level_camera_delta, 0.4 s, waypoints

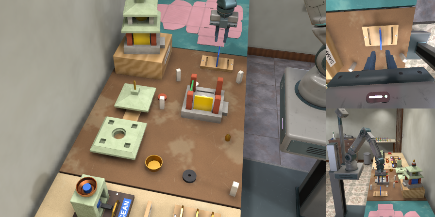R 249 717 1113, 0 100 -1, 98 0 -18, 25. Base. Camera 873, 0 72 69, 100 0 0

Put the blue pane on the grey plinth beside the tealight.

R505532517500504500500 B500500500
